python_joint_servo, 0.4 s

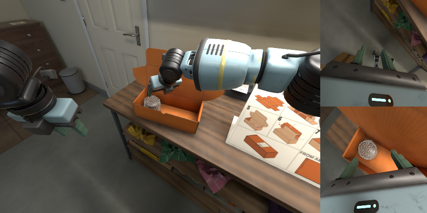R joints 128 10 -106 77 79 -56 51, 657 16 973, 50 19 -84, 39 -92 2, 95. L joints 131 63 -88 134 96 -93 71, 392 252 1025, 17 -1 -98, 0 -100 0, 45. Torso joints 409. Base. Camera 194 3 1319, 72 3 -69, 4 -100 0
right.servo_j([2.231, 0.178, -1.857, 1.339, 1.372, -0.986, 0.883])
right.gripper.move(0.095)
left.servo_j([2.289, 1.093, -1.532, 2.339, 1.680, -1.621, 1.247])
left.gripper.move(0.045)
torso.move(0.409)
base.move(0.000, 0.000, 0.000)

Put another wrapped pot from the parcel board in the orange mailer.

right.servo_j([2.336, 0.513, -1.882, 1.753, 1.347, -1.033, 0.991])
left.servo_j([2.291, 1.091, -1.531, 2.339, 1.681, -1.623, 1.249])
